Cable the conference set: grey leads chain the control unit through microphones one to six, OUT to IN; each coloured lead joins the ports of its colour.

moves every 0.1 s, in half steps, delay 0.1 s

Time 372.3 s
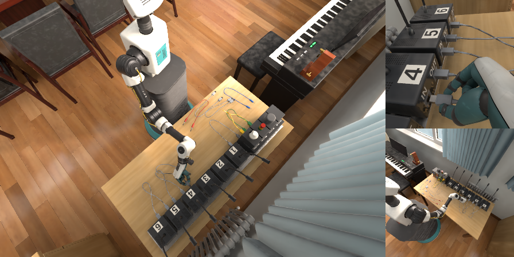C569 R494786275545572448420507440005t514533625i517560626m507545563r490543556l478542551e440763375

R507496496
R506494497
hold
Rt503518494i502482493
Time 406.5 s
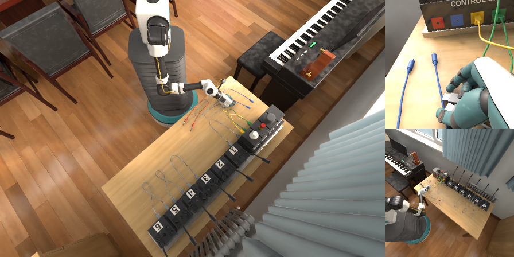C569 R574796419561571535550500413017t516525625i515569625m507544574r490541566l478539559e451768429

R483498493t498500499
R485498493t498500499
R490498497t498500500
hold
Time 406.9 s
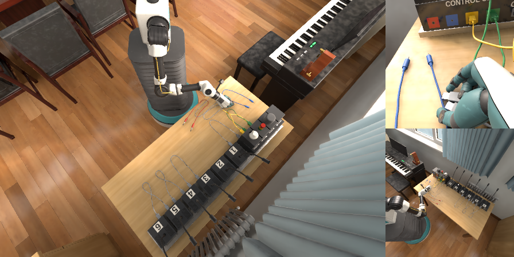C569 R571796418561571535550500413017t516525624i515569625m507544574r490541566l478539559e448767427

hold
Rt498500500
hold
R498490500
R496476498
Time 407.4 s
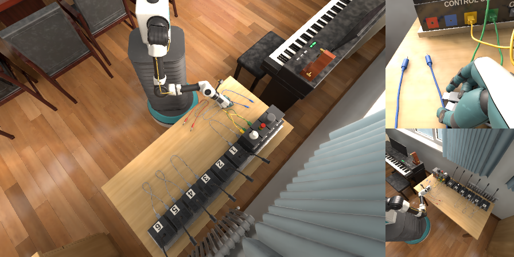C569 R570796417561571535550500413016t515525624i515569625m507544574r490541566l478539559e448766427

R483456491
R464442481t501499500
R456442478
R462458483
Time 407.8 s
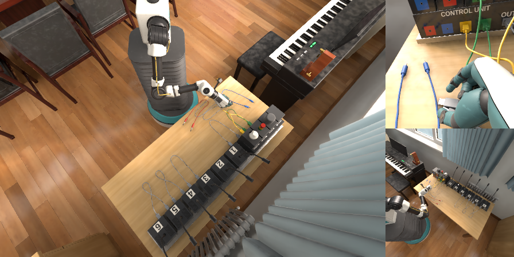C569 R565787414561571535550499413017t515525624i515569625m507544574r490541566l478539559e443760415

R477476492
R490488497
hold
hold
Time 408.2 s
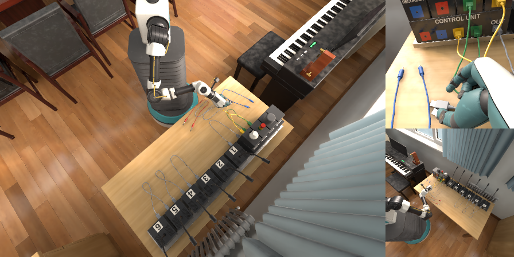C569 R562784413561571535550500413017t515524624i515569625m507544574r490541566l478539559e440755409

hold
R502506496500496500500
R503516488500494500500
R504530478500492500500
R504536474500492500500
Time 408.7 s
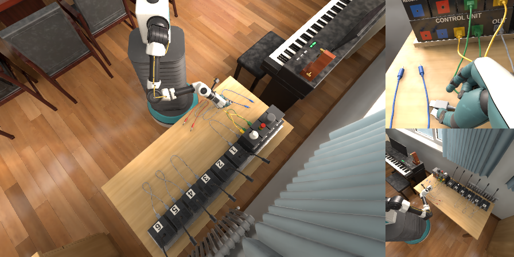C569 R562786411560571537552500415017t515524624i515569625m507544574r490541566l478539559e440754407

R504540478500492500500
R503538486
R502530496
R500518502
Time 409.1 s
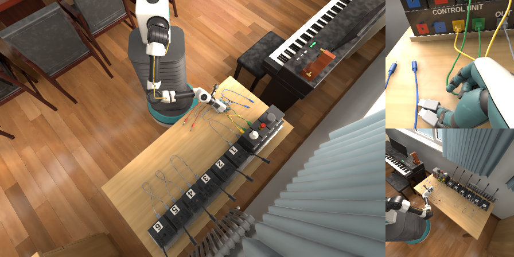C569 R563794407559571539556500417017t515525624i515569625m507544574r490541566l478539559e440754408

R499508508
R497502512
R497498516
R500498518
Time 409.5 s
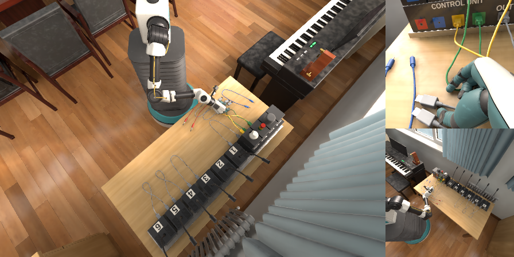C569 R563796408559571539556500417017t515525624i515569625m507544574r490541566l478539559e440756411

R506498518t500500501
R513498515
R517498512
R519500510t499499500
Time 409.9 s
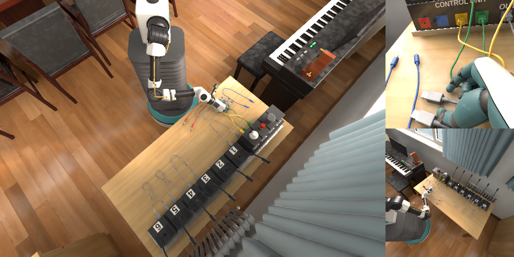C569 R564796411559571539556500417016t516525625i515569625m507544574r490541566l478539559e442759414

R515500511
R513500509
R509500507
hold
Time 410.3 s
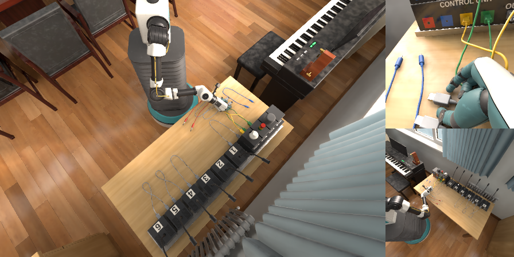C569 R567796413559571539556500417016t516525624i515569625m507544574r490541566l478539559e444761417

Rt498499500
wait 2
Rt499504500i500496500
hold
Rt499505500i500496500
